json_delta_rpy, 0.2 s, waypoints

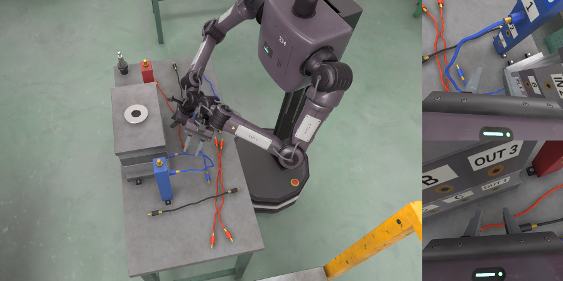R 495 -163 68, 44 -27 -86, -50 -87 2, 38. L 507 77 179, 51 30 -81, 72 -66 21, 38. Base. Camera 750 721 1348, -24 -47 -85, -90 44 1

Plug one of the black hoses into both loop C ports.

{"right": {"position": {"x": -0.2, "y": -0.4, "z": 0.0}, "rotation": {"roll": 0.1, "pitch": 0.0, "yaw": 0.0}}, "left": {"position": {"x": -0.3, "y": 0.1, "z": 0.2}, "rotation": {"roll": 0.2, "pitch": 0.0, "yaw": 0.0}}, "base": {"forward": 1.1, "left": -4.8, "turn_left": -3.5}}
